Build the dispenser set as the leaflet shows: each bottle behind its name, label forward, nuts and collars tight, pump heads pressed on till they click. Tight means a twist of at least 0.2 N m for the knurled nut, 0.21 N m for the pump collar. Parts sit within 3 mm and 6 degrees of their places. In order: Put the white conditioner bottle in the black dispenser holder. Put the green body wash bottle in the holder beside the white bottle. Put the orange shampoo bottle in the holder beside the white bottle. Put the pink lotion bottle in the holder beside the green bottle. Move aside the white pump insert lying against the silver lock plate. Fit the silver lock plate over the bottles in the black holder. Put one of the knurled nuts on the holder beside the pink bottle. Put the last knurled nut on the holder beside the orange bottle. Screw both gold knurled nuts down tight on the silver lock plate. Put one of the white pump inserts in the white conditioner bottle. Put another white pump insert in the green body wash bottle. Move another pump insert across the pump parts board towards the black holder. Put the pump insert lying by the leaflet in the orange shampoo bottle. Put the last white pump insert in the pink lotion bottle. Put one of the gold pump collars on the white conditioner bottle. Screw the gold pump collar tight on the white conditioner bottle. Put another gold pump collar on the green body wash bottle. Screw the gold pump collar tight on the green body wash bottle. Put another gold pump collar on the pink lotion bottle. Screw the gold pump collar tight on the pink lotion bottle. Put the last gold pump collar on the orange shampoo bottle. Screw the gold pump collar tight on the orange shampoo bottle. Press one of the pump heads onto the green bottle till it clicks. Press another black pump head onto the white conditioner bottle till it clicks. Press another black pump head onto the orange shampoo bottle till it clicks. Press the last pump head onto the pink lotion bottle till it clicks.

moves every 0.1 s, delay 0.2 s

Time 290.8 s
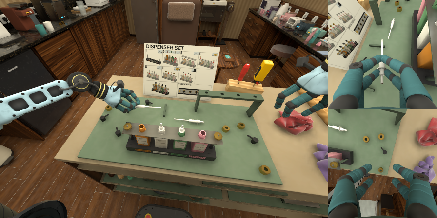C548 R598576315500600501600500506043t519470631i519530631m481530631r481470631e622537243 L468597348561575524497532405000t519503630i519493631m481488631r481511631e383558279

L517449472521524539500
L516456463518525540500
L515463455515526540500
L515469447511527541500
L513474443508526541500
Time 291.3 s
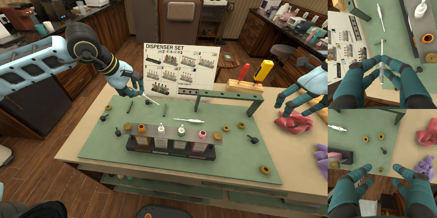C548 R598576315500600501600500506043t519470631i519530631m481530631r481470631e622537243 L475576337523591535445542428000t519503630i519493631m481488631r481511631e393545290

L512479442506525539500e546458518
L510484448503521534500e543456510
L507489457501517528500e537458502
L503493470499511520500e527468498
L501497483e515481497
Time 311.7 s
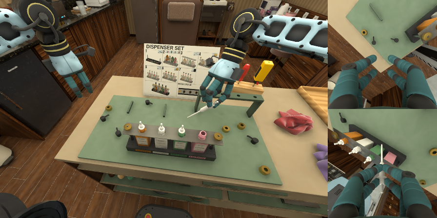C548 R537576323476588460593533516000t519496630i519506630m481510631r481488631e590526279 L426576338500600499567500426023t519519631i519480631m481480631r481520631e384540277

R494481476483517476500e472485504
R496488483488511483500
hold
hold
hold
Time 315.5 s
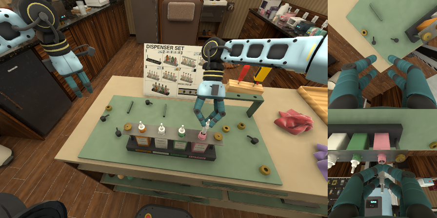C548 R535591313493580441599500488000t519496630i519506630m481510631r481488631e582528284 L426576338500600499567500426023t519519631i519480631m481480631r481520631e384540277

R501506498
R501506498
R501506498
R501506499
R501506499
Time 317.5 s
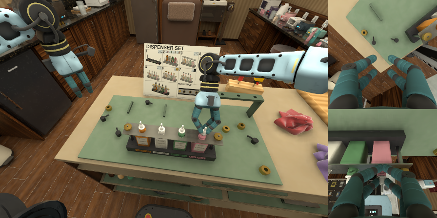C548 R535601313493580441599500488000t519496630i519506630m481510631r481488631e582533286 L426576338500600499567500426023t519519631i519480631m481480631r481520631e384540277

R501501499
hold
R501500499
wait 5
Rt500514492
R501500499500499500500t500508495i500484491m500480489r500521490
Rt500496499i500499497m500495496r500506496
Rt500487502i500512501m500507500r500495500
Rt500487502i500514502m500509500r500493500
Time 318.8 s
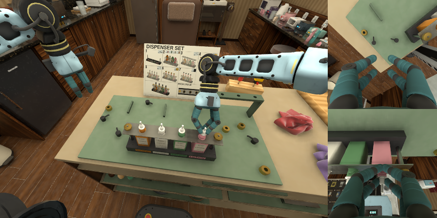C548 R535602313494580440599499489000t519495629i519505630m481511631r481488631e581534287 L426576338500600499567500426023t519519631i519480631m481480631r481520631e384540277

Ri500512502m500509501r500492501
Rt500493501m500505501r500495501
Rt500495500m500501500r500499500
Rt500495501
hold
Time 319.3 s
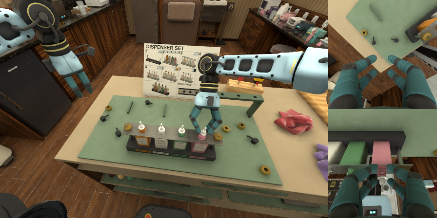C548 R535602313494580441599499489020t519482631i519519631m481520631r481480631e581534286 L426576338500600499567500426023t519519631i519480631m481480631r481520631e384540277

R501495502503497502500
R502485509509493504500t499497501
R510483517516487508500t499500500
R523490524522481510500t500502499
R536506527525477511500
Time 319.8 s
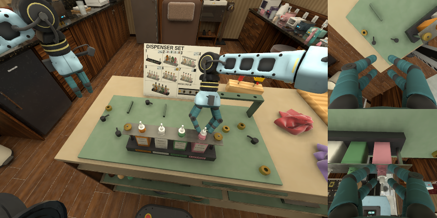C548 R535599315494583445600503494025t518478632i519519631m481520631r481480631e583531285 L426576338500600499567500426023t519519631i519480631m481480631r481520631e384540276

R547523527526476510500
R552535525526476508500t500501500e538510481
R554542523526475506500
R553542521525476504500e538522479
R550540520523477502500e535525479
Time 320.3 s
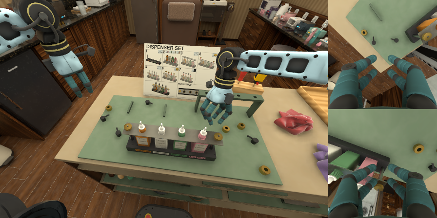C548 R552606327494597476595513529023t519480631i519519631m481520631r481480631e597533278 L426576338500600499567500426023t519519631i519480631m481480631r481520631e384540277

R544535517520480501500
R535528513516484500500
R524519509512489499500
hold
hold
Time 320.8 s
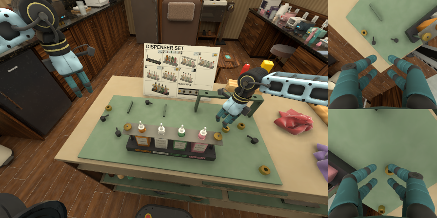C548 R570621336494600503581503559023t518480631i519519631m481520631r481480631e608541270 L426576338500600499567500426023t519519631i519480631m481480631r481520631e384540277

hold
R501500499
hold
Rt500494500i500507500m500506500r500494500
R500500499500501500500t500487500i500513500m500513500r500487500
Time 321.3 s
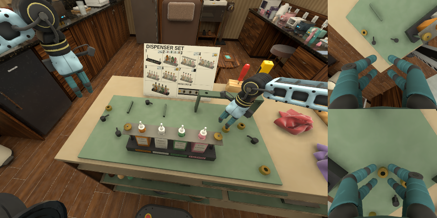C548 R572623337495600507579500561023t518480631i519519631m481520631r481480631e609542269 L426576338500600499567500426023t519519631i519480631m481480631r481520631e384540277

R500501499
R500511500
R500523501t500498500e499517506
R500528501
R500526501
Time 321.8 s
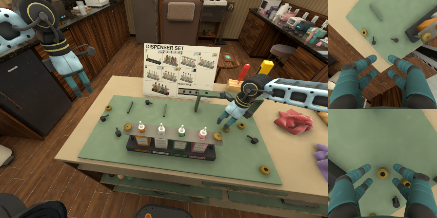C548 R572626338495600507579500561048t518468631i519532631m481532631r481468631e609544271 L426576338500600500567500426023t519519631i519480631m481480631r481520631e384540277

R500517500
hold
R500502499
hold
hold
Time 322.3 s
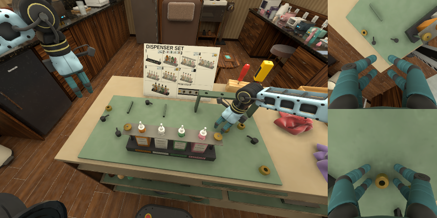C548 R572633338495600507579500561048t518468631i519532631m481532631r481468631e608548272 L426577338500600499567500426023t519519631i519480631m481480631r481520631e384540277

R500500499500499501500t500506500i500494500m500494500r500506500
Rt500512500i500488500m500488500r500512500
Rt500512500i500488500m500488500r500512500
Rt500511500i500489500m500488500r500512500
Rt500503499i500493498m500493498r500507498
Rt500507497i500487495m500484494r500515494
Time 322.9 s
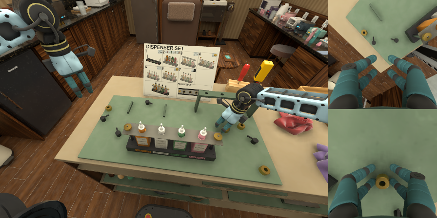C548 R572634338494600507579501562023t518481631i519520631m481523632r481477632e609548272 L426577338500600499567500426023t519519631i519480631m481480631r481520631e384540277

Rt500512494i500480490m500475489r500525489
Rt500512494i500481490m500473488r500526488
Rt500507496i500488494
Rt500503499i500495498
hold
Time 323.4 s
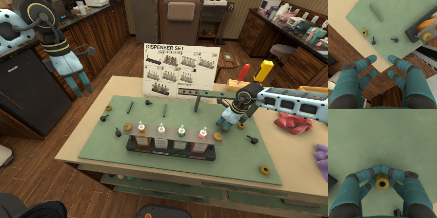C548 R572634338494600507579501561000t518491626i519503624m481521631r481479631e609548272 L426577338500600499567500426023t519519631i519480631m481480631r481520631e384540277

R500497499
R498487498500499499500
R494473496500496499500
R482458492500488499500
R469448487500479499500
R457443484500472499500
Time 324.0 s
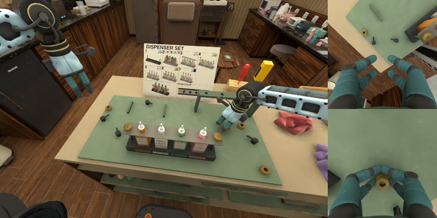C548 R571628337495600507577500564000t518491626i519503624m481521631r481479630e609545271 L426577338500600499567500426023t519519631i519480631m481480631r481520631e384540277

R452442482499468498500
R449443481499466498500e482475509
R448445480498464499500e479474510
R444449479498462499500
R441454477498460499500
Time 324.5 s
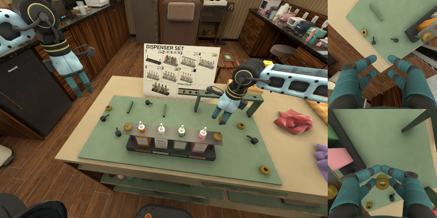C548 R550602330495600504540498592000t518491626i519503624m481521631r481479630e605535272 L426576338500600499567500426023t519519631i519480631m481480631r481520631e384540277

R436462475499457500500
R432470474499454501500r500525489
R429480473498452501500e458492523
R428489472498451501500e453496524
R430497473498453502500e451500523
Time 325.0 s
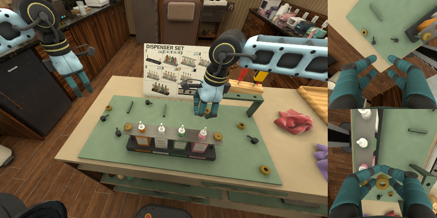C548 R526587322495600500484499599000t518491626i519503624m481521631r481479630e591528280 L426576338499600499567500426023t519519631i519480631m481480631r481520631e384540277

R434502474499455503500
R445504478499463503500
R458505483499471503500
R475504489499482502500
R488502494
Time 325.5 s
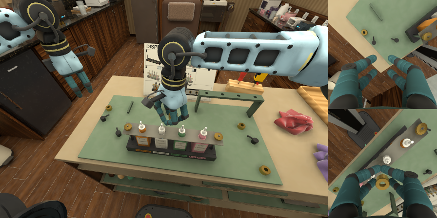C548 R499587312495600495429500570000t518491626i519503624m481521631r481479630e572529288 L426576338500600499567500426023t519519631i519480631m481480631r481520631e385540277

R497500497500497501500
hold
hold
hold
R500501497
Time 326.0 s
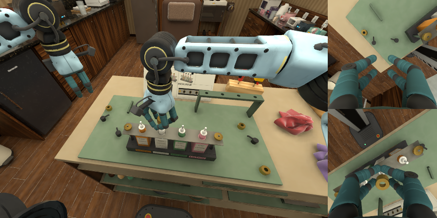C548 R494587310495600493421500561000t518491626i519503624m481521631r481479630e570530289 L426576338500600499567500426023t519519631i519480631m481480631r481520631e385540277

R499503496
R500507496
R500511497
R501516498
R501519499
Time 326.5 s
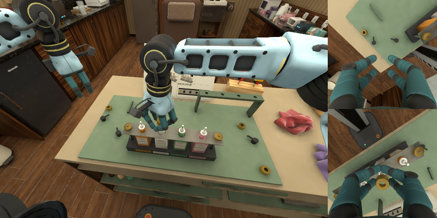C548 R494589309495600493421500561000t518491626i519503624m481521631r481479630e570531289 L426576338500600499567500426023t519519631i519480631m481480631r481520631e385540277

R501518499
R501514499
R501508499
R501504498
hold
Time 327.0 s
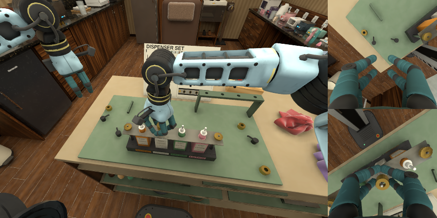C548 R494596309495600493421500561000t518491626i519503624m481521631r481479630e570534290 L426576338500600499567500426023t519519631i519480631m481480631r481520631e385540277

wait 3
R501500499
R501501499
R501502499
R501503499
R501503499
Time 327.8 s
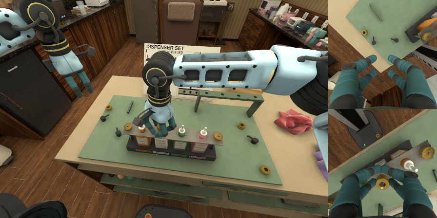C548 R494597309495600493421500561000t518491626i519503624m481521631r481479630e570535290 L426576338500600499567500426023t519519631i519480631m481480631r481520631e385540277

R501503499
R501502498
R501502498
hold
R501501499
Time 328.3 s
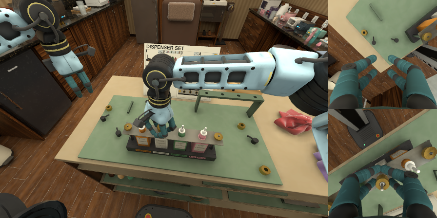C548 R494598309495600493421500561000t518491626i519503624m481521631r481479630e570535290 L426576338500600499567500426023t519519631i519480631m481480631r481520631e385540277

R501501499
hold
hold
hold
R502498500497501503500
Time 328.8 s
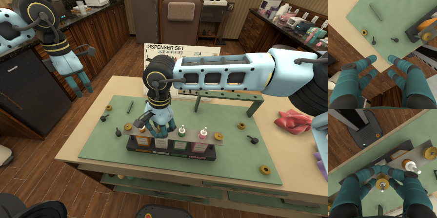C548 R494599309495600493421500561000t518491626i519503624m481521631r481479630e570535290 L426576338500600499567500426023t519519631i519480631m481480631r481520631e385540277

R502496502494504505500
R501496503495514505500e506501499
R500497504497528503500e504495498
R498498505500545501500e503489496
R498498506500558500500e502484494
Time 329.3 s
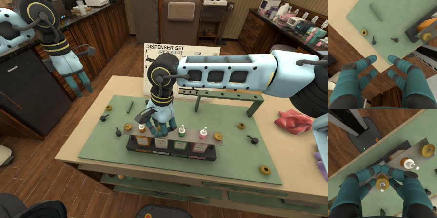C548 R494599310488599489430500572000t518491626i519503624m481521631r481479630e572536290 L426576338500600499567500426023t519519631i519480631m481480631r481520631e385540277

R498498507501566500500e500480492
R500498508500570500500e497477491
R502498508500571500500
R504498508500571500500
R506498507501570500500
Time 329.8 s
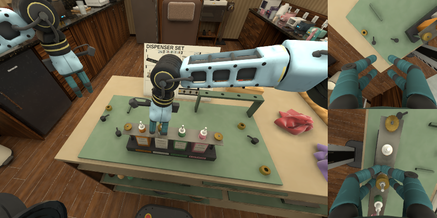C548 R493599314485599502517500599000t518491626i519503624m481521631r481479630e572528287 L426576338500600499567500426023t519519631i519480631m481480631r481520631e385540277

R507498506501570499500e483474489
R509498504501570499500e479474488
R510498503500571499500e477476487
R510498500500571500500e476479487
R510498499500571500500
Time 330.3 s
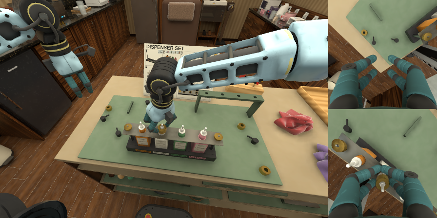C548 R495599317495599514593500536000t518491626i519503624m481521631r481479630e565518282 L426577338500600499567500426023t519519631i519480631m481480631r481520631e385540276

R510498497501571499500
R510498495500570499500
R509498493500570499500
R507498492500570500500e476490490
R505498490500571500500
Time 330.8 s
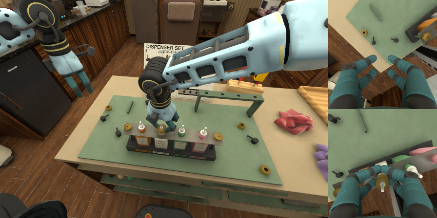C548 R500599316510599512578500438000t518491626i519503624m481521631r481479630e556511277 L426576338500600499567500426023t519519631i519480631m481480631r481520631e385540277

R504498489500571500500e483496494
R502498489500571500500e491503501
R500498489500570500500e498506505
R498498490500570500500e502507507
R496498490499570500500e502505506
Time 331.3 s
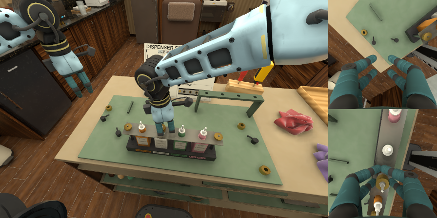C548 R501599312515599498485500401000t518491626i519503624m481521631r481479630e550509275 L426576338500600499567500426023t519519631i519480631m481480631r481520631e385540277

R494498492499571500500e504504505
R493498493500571500500e504502502
R492498495500571500500e501498498
R492498497500569501500
R493498498500560501500
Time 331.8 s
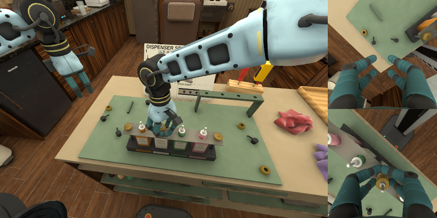C548 R499599309506599485407501463000t518491626i519503624m481521631r481479630e550510276 L426576338500600499567500426023t519519631i519480631m481480631r481520631e385540277

R494498499500548501500
R497498500500530501500
hold
hold
R501498499501501500500
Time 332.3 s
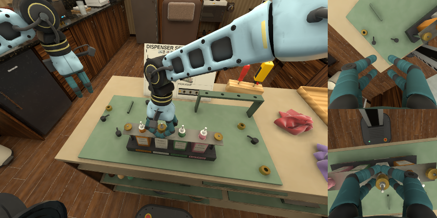C548 R496599309495599484403500526000t518491626i519503624m481521631r481479630e549507273 L426577338500600499567500426023t519519631i519480631m481480631r481520631e385540277

hold
hold
hold
R501497499501499500500t500501500i500497499m500477491r500522491
R502497499501496500500t500493502i500508503m500489496r500511496
R503497499501486500500t500484504i500520506m500502500r500498500
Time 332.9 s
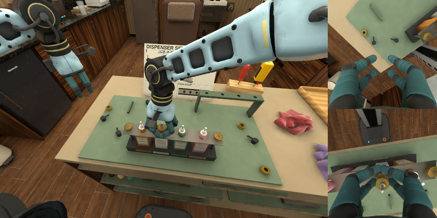C548 R496599309496599485404500526000t518491627i519503624m481521631r481479630e549507273 L426577338500600499567500426023t519519631i519480631m481480631r481520631e385540277

R505497499501473500500t500482504i500524506m500507500r500493501
R507497499500456500500m500507500r500492501
R509499500500443500500r500493500
R509500502500436500500r500497500
R509500503500433500500m500501500
